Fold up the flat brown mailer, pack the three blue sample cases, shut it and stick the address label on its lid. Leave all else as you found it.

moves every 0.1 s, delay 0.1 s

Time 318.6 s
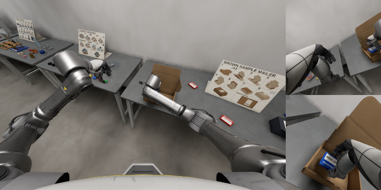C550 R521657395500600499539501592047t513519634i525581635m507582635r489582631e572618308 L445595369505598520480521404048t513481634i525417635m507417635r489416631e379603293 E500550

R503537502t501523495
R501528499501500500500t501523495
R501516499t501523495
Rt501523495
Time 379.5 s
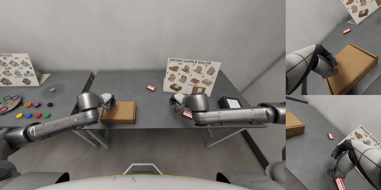C550 R549641347500600500479500598045t514520634i524581635m507581635r488582632e633569292 L447641347500600500479500402008t517461634i525437636m506437635r489436631e361599276 E500550

B523432499
B521434499
B520438499
B519443499
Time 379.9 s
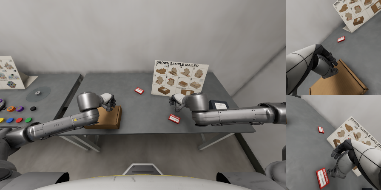C550 R549641346500600500479500598045t514520634i524581635m507581635r488582632e633569292 L447641347500600500479500402008t517461634i525437636m506437635r489436631e361599276 E500550

B517449499
B514457500
B511465500
L497500498 B509474500
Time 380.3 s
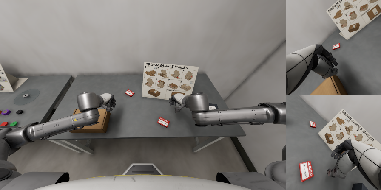C550 R549641346500600500479500598045t514520634i524581635m507581635r488582632e634569292 L446641346500600500479500402008t517461634i525437636m506437635r489436631e361599276 E500550

B506483499
B503492500
hold
hold
